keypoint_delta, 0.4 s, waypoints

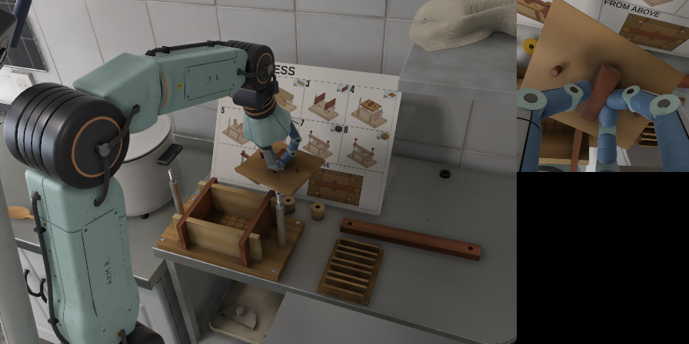R -11 609 796, 17 96 22, 74 2 -67, 11, tips 0 -19 145, 6 9 142, -5 9 142. Base. Camera 774, -5 63 78, 100 9 0

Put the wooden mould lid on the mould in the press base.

R431509475476504490476504507t500526485i480483483m520482482 B500500500
